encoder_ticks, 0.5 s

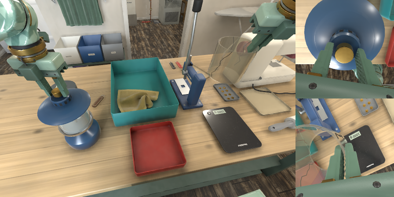R joints 116 78 -83 114 -138 125 8, 431 -427 363, 37 -14 -92, -32 -95 1, 5. L joints 98 35 -80 93 138 -127 -93, 491 173 265, 0 0 -100, -29 -96 0, 38. Torso joints 395. Base. Head -14 46. Camera 125 -20 553, 67 -17 -72, -25 -97 0
3369,2937,1101,3343,476,3472,2140,5,3161,2448,1134,3108,3622,605,986,38,395,0,0,2048,1886,2570

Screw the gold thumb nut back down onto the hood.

3370,2938,1103,3342,479,3471,2140,0,3275,2452,973,3105,3624,755,1595,38,395,0,0,2048,1886,2570
